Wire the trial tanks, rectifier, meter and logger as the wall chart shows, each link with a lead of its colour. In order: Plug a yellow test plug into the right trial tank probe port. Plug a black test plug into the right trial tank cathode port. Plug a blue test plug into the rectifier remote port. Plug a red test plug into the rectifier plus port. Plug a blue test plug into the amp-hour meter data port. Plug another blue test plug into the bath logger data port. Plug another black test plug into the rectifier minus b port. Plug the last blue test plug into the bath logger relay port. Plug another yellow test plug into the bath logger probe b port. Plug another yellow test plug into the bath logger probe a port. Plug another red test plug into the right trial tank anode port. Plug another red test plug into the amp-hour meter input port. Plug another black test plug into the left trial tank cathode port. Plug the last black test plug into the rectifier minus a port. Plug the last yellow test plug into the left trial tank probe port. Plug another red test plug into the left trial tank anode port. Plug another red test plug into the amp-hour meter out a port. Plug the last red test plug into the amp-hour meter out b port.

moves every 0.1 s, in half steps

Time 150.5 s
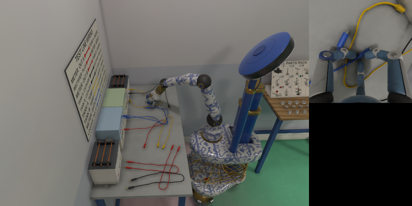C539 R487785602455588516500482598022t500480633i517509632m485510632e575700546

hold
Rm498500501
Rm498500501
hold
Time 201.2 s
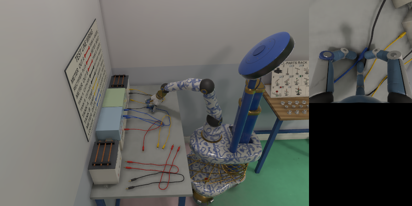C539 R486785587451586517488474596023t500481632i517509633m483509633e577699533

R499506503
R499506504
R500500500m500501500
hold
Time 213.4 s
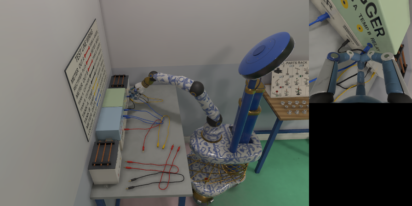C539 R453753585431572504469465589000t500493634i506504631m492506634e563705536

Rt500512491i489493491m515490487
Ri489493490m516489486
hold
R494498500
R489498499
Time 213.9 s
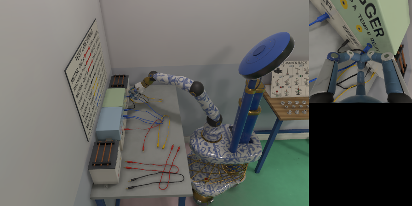C539 R452753585431572505469465589000t500493634i505504631m492506634e562706536

R487500500
R487502498
R485502499
R480502498
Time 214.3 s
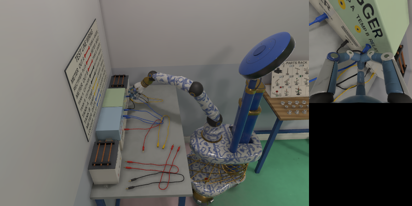C539 R451753585431572505470465589000t500492633i505504631m492506634e561706536

R478502497
R482500497
hold
R483502499
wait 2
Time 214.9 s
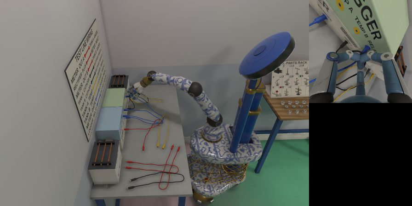C539 R450753585431572505469465589000t500492633i505503631m492505633e560707536

R489502499t500512492i491495492m514492488
R495502497t500503496i498499497m506496494
R497502499t500494499i507504501m496502498
R499500498t500498499i504502502m499500499
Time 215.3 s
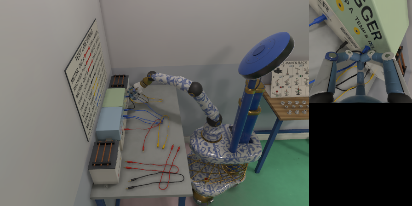C539 R450753585431572505469465589002t500491632i506504630m492505632e560707536

R515488500t500492501i508504503m493503501
R536474501t500492501i509505502m490505501
R564464503499500498500m492505501
R587464508499500496500i504502500m496502500e575466505
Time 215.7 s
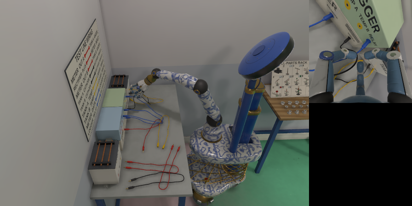C539 R460747586431572504469465589023t500481633i516509633m483510633e568702536

R597494521499498490500i501501500m500501500
R595532535500498485500m501500500
R590556538499498484500
R587564537499498484500
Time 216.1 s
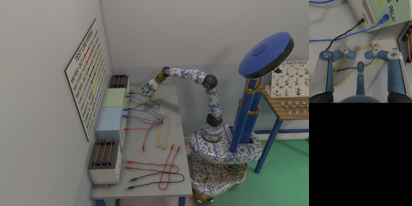C539 R481755593438578503465469588023t500480633i517510633m483510633e584697541

R584568538499500484500
R581568537499500484500
R567566531499498484500
R546560525500498487500
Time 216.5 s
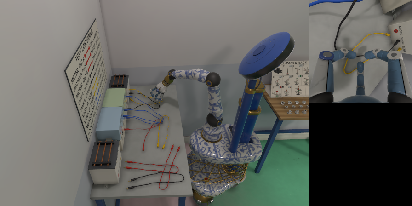C539 R498770600446584502461473588023t500480633i517510633m483510633e589696545

R522548516499500492500
R507532510
R501516504
R500504500501500497500
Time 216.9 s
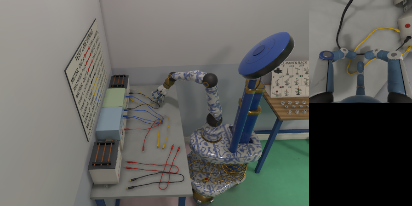C539 R499776602448585502460474588023t500480633i517510633m483510633e585697544

hold
hold
hold
R494504496500494500500
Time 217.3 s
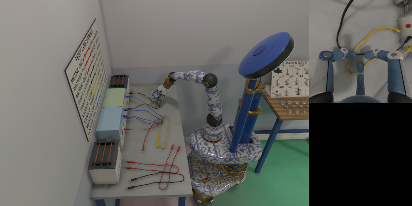C539 R499776601449586502459474588023t500480633i517510633m483510633e585697544

R486512490500486500500
R480520483500478500500
R477526482500474500500
R482528491500482500500
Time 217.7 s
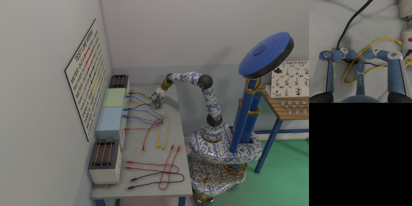C539 R495780598449586494447474581023t500480633i517510633m483510633e577699544

R489526499498490501500
R496514501
Re492504496
hold
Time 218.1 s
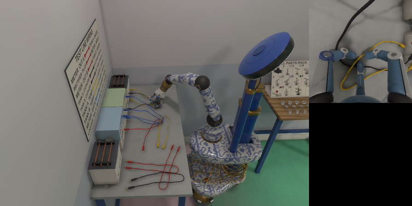C539 R494784598449586491444475579023t500480633i517510633m483510633e573700544

hold
hold
R499502503
R499506503
R499508503
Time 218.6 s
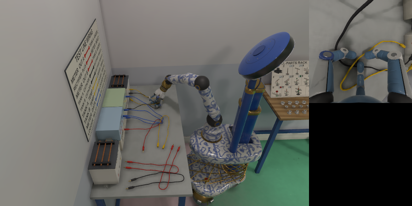C539 R494784598449586491443475578023t500480633i517510633m483510633e572701544

R499506503
R499506503
R499508503
R500500500
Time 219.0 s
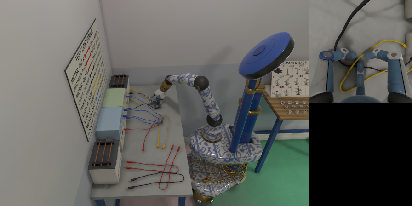C539 R494785599449586491444475579022t500481632i517510633m484509632e571701544

Rm498501501
hold
R500500500
Rm497501502
hold
Rt500504500i497498500m501499501
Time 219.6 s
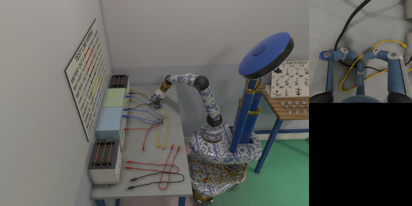C539 R494785599449586491444474579022t500481633i517510633m484510632e572701544

Rt500505500i496497500m504497501
Rt500505500i496497500m504497500
Rt500505500i496497500m504497500
Rt500504500i495498500m504497500
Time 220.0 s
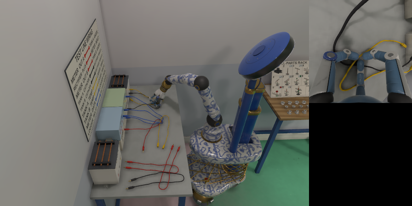C539 R494785599449586491444474579010t500487633i512506633m489507633e571701544

Rt500504500i495498500m504497500
Rt500505500i495498500m504497500
Rt500505500i496497500m504497500
Rt500505500i496497500m505497500
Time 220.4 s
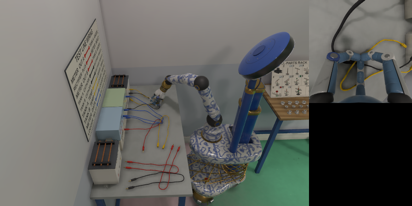C539 R494785599449586491444475579001t500492634i507504633m493505634e571701544

Rt500506499i495497499m505497499
Rt500507499i494497499m506496499
Rt500503498i494496498m502498498
Rt500505496i495496496m506496496
Rt500509493i490493491m511493491
Rt500512491i487492488m514491488
Rt500513490i486491487m515491487
hold
